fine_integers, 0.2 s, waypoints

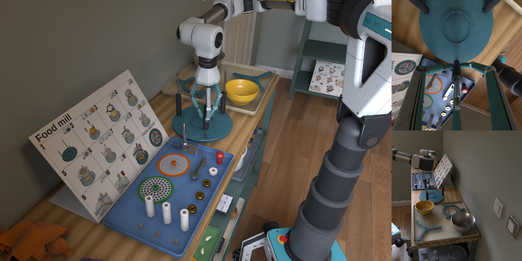R 421 -235 111, -1 0 -100, -84 54 0, 16, tips 0 -15 199, 13 6 199, -13 7 199. Base. Camera 574 624 717, -11 -79 -61, -99 13 1
42118,-23549,11148,15077,-27498,-13,1645,0,-1455,19918,1282,590,19883,-1344,710,19873,0,0,0

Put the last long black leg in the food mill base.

42145,-23552,9426,15088,-27520,8,160,0,-1055,19818,682,491,19683,-644,310,19673,-2,-2,2
